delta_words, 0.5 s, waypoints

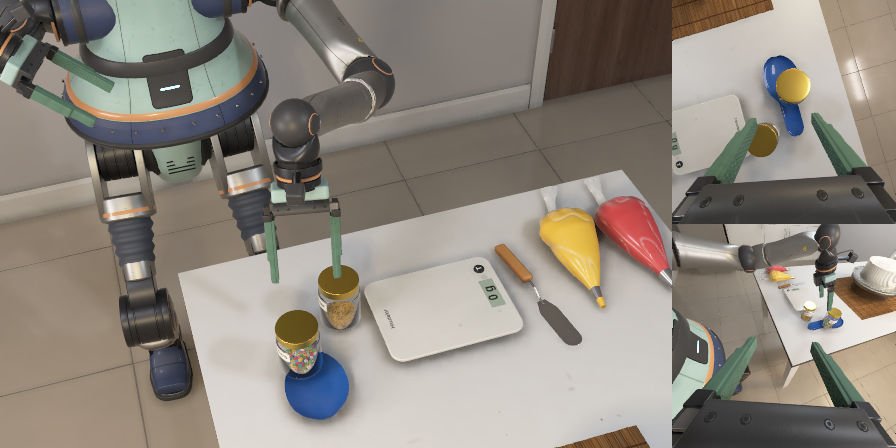R -401 870 1188, 83 55 -11, -12 -2 -99, 80. L -83 1029 967, 2 93 -37, -100 -1 -10, 80. Camera 1182, -3 69 72, 100 4 0

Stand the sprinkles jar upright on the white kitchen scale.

R right 0 L left 15 down 4 near 31 tipaway 0
